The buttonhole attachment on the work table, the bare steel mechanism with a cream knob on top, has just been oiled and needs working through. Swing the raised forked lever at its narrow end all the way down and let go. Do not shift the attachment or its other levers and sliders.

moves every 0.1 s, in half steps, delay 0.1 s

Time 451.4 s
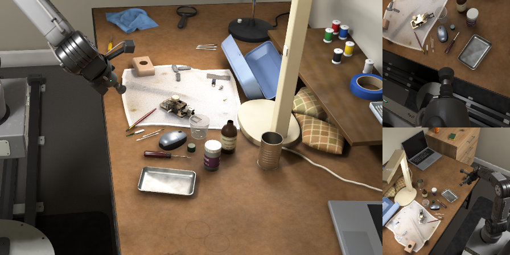C536 R467716580545577545565506424040e380636599

hold
R509506514496502502500
R521518536487504505500
R534530560478508506500
R545540575472512509500
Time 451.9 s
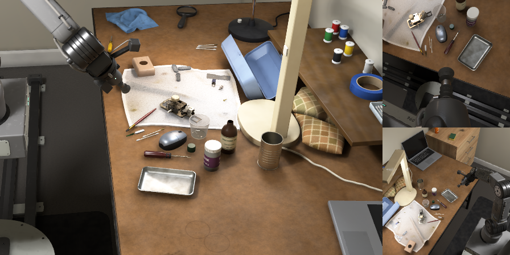C536 R470719586544581539563503423040e380635600

R548546583469512509500
R549546585469512509500
R549546585469512509500
R549548585471512508500
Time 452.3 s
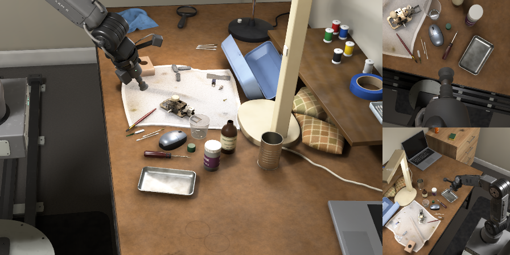C536 R481729604540591515557488418040e386636604

R551550583482510505500
R549552582497508500500
R546556579507506498500
R545558578510504498500e562536542
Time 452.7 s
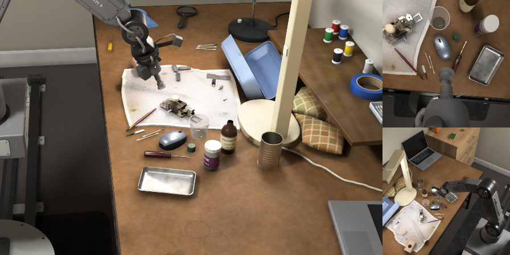C536 R492741623538593504552482416040e402642611

R543562576508504500500e560542556
R542566575507504498500e556548560
R540564568508504497500e548550556
R536562558508504497500
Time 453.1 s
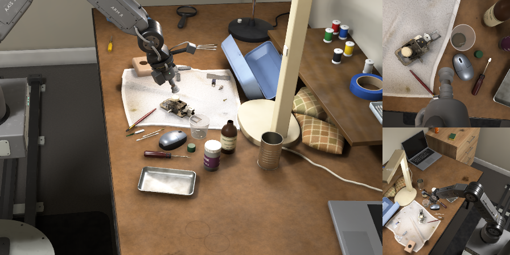C536 R500753639538592508549487414040e415651623

R527554544507504498500
R516542529
R509526517e513520518
R503510508501500499500e503508511
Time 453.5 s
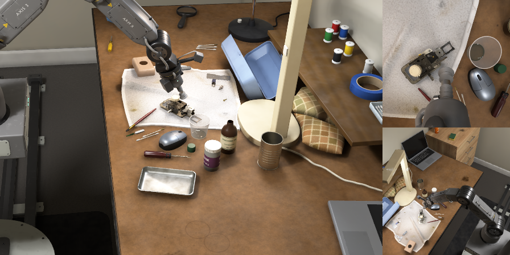C536 R507766649539591511547490412040e424661630

hold
R500500497
hold
R504504501499500510500
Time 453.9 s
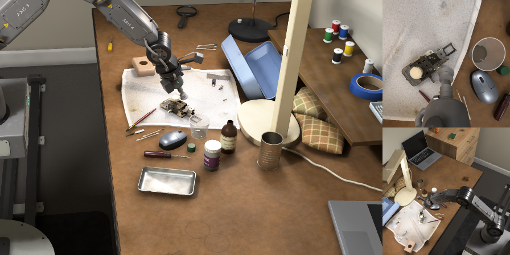C536 R507766650540591512547491412040e424662632

R510508504495502523500
R513512504491502530500
R513514504490502534500
R511516502490502537500
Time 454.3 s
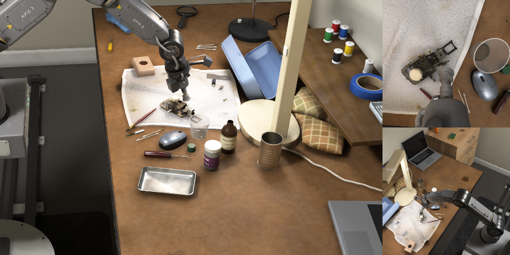C536 R509768651523597507547495412040e427667635

R509520503490502537500
R504522501494500527500
R501526499498500511500
R499526499
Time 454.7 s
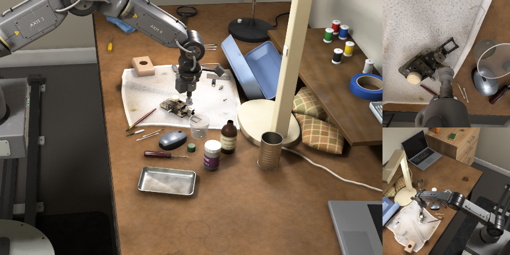C536 R511773651500600500547500412040e435680637

R500524500500500500500
R501522499
R501518499
R503516497
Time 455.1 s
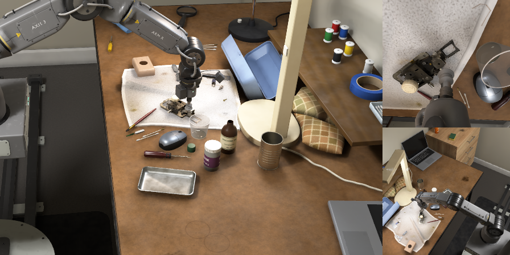C536 R511778651500600500547500412040e436684638

R504516498
R503512500
R500510500
hold
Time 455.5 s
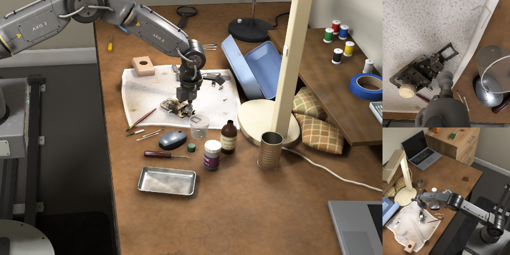C536 R511779650500600500547500412040e437685637

hold
hold
R500512500
R503516497
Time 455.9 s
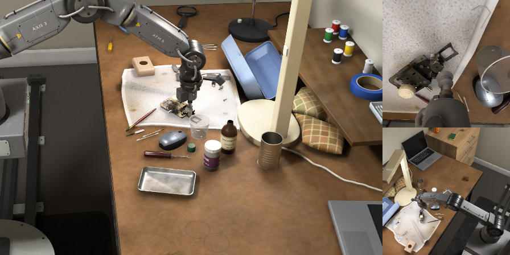C536 R511780650500600500547500412040e437685637

R506520497
R506520497
R504518498
R503514497
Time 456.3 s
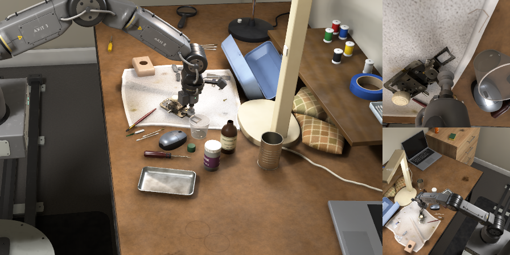C536 R513782649500600500547500412040e439688637

R504514496
R504514496
R503518497
R500518500
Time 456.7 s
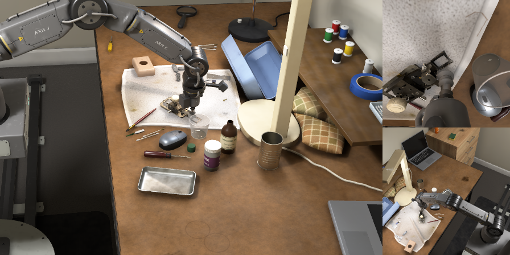C536 R514784648500600500547500412040e439690636

R499516501
hold
R497512503
hold
R497510503
R497502503
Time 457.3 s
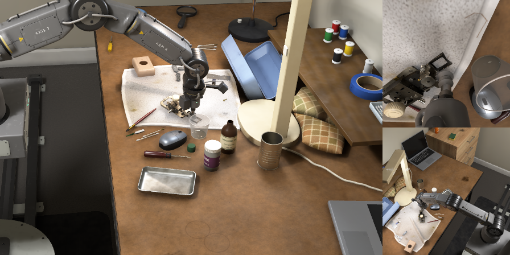C536 R514785648500600500547500412040e440691636

R497492503
R499486504
R500480503
R499470501
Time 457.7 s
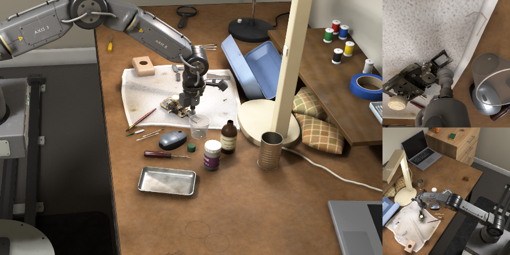C536 R514783648500600500547500412040e439689636

R499458499
R496444499502500489500
R491438497506500479500
R481434496508500474500
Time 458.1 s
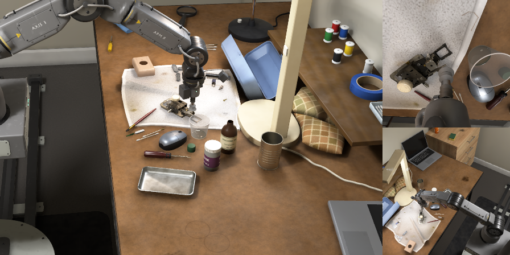C536 R513774648504600501547499412040e436682636

R476436494506500473500
R469438493506500470500
R463444490508500471500
R464452491506500476500
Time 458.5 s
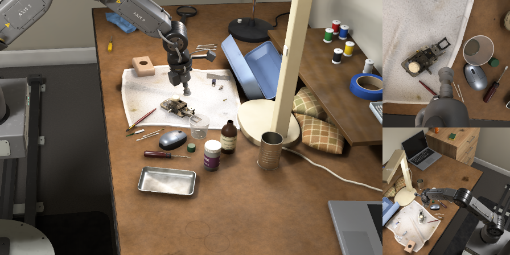C536 R508759647525597507546494411040e424663634

R469462493505500480500
R481480496
hold
R501502499500500500500
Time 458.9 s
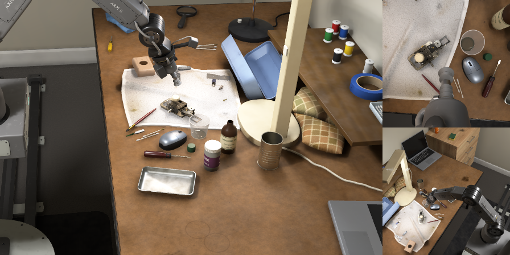C536 R501751645539592511545491411040e414652629

hold
R500500500
hold
hold
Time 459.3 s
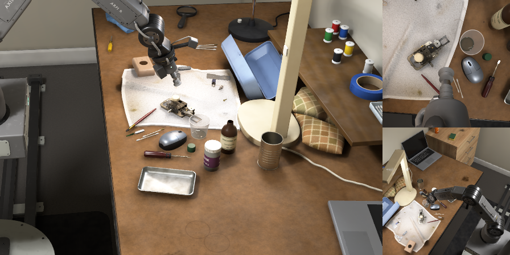C536 R501751645539591511545491411040e414652629

hold
hold
hold
hold
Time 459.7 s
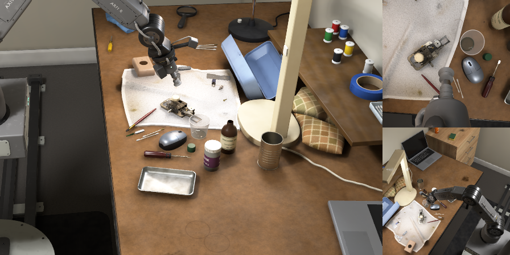C536 R501751645539592511545491411040e414652629

hold
hold
hold
hold
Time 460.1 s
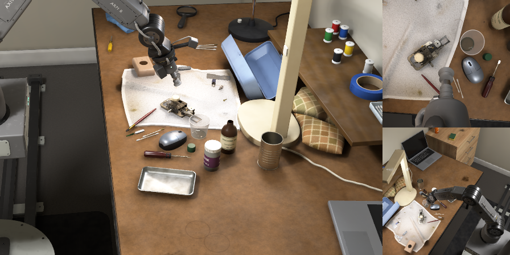C536 R501751645539592511545491411040e414652629

done
